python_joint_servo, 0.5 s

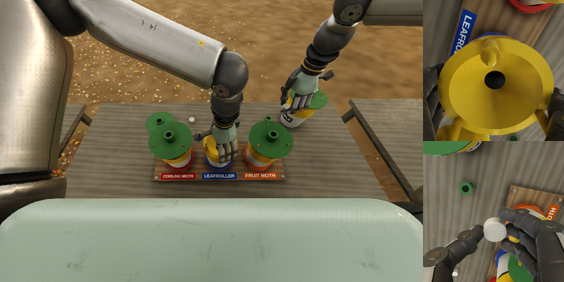R joints 132 45 -130 110 -73 24 -48, 504 -289 227, 0 1 -100, -96 -27 0, 24, tips 0 -20 145, 23 14 145, 0 22 147, -23 16 145. L joints 113 4 -105 117 -68 12 42, 377 -37 154, 3 0 -100, 94 34 3, 126, tips 0 79 144, 23 -64 147, 0 -68 147, -23 -64 147. Torso joints 697. Base. Head 0 60. Camera 121 -2 627, 50 0 -87, 0 -100 0
right.servo_j([2.307, 0.794, -2.261, 1.915, -1.280, 0.419, -0.839])
right.gripper.move(0.024)
right.move_thumb(0.000, -0.020, 0.145)
right.move_index(0.023, 0.014, 0.145)
right.move_middle(0.000, 0.022, 0.147)
right.move_ring(-0.023, 0.016, 0.145)
left.servo_j([1.969, 0.074, -1.841, 2.045, -1.195, 0.215, 0.740])
left.gripper.move(0.126)
left.move_thumb(0.000, 0.079, 0.144)
left.move_index(0.023, -0.064, 0.147)
left.move_middle(0.000, -0.068, 0.147)
left.move_ring(-0.023, -0.064, 0.147)
torso.move(0.697)
base.move(0.000, 0.000, 0.000)
head.move(-0.001, 1.048)

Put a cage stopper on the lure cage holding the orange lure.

right.gripper.move(0.009)
right.move_thumb(0.000, -0.013, 0.143)
right.move_middle(0.000, 0.011, 0.143)
right.move_ring(-0.023, 0.015, 0.145)
left.servo_j([1.950, 0.069, -1.856, 2.040, -1.188, 0.192, 0.736])
left.gripper.move(0.113)
left.move_thumb(0.000, 0.070, 0.147)
left.move_index(0.023, -0.057, 0.149)
left.move_middle(0.000, -0.062, 0.148)
left.move_ring(-0.023, -0.058, 0.149)
